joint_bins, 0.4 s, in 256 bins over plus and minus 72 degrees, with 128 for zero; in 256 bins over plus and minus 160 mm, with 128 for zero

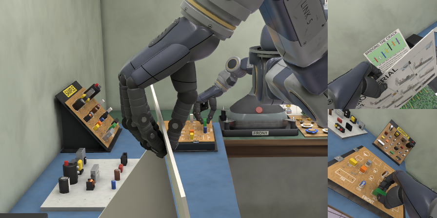R joints 98 79 -96 76 110 -52 -48, 418 -542 68, 5 2 -100, 97 25 5, 6, tips 15 35 124, 24 56 126, 6 57 125, -10 42 56, -22 41 51. L joints 104 101 -39 35 85 -110 -45, 170 715 377, -3 -10 -99, -97 -24 5, 0, tips 16 -39 124, 22 -52 125, 4 -50 123, -12 -48 122, -28 -50 109. Torso joints 542. Base. Camera 7 1209 531, 30 -93 -22, -95 -30 -3

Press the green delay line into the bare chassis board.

128 127 128 127 128 129 128 0 128 128 128 128 128 128 128 128 128 128 128 128 128 128 128 128 128 128 128 128 128 128 0 128 128 128 128 128 128 128 127 130 128 128 128 128 128 128 128 128 128 128
